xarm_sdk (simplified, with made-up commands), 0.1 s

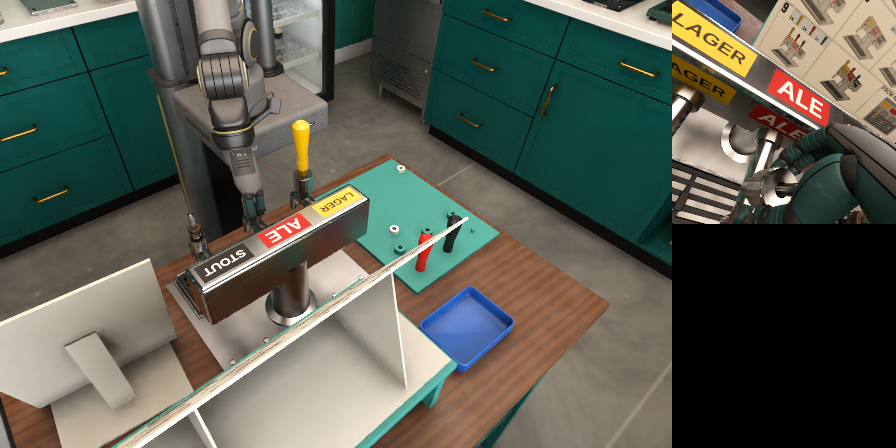R 420 -185 207, -29 11 -95, 88 -35 -31, 32, tips 13 16 104, 20 61 105, 5 61 105. Base. Camera 968 -458 747, -54 46 -71, 63 77 2
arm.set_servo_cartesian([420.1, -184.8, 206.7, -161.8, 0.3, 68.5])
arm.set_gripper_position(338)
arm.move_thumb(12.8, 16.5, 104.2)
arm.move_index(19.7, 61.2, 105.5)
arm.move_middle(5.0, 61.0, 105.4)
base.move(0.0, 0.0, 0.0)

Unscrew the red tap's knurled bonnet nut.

arm.set_servo_cartesian([420.1, -184.0, 207.5, -161.8, 0.3, 107.5])
arm.set_gripper_position(176)
arm.move_thumb(12.8, 27.5, 103.2)
arm.move_index(19.7, 54.2, 104.5)
arm.move_middle(5.0, 53.0, 103.4)
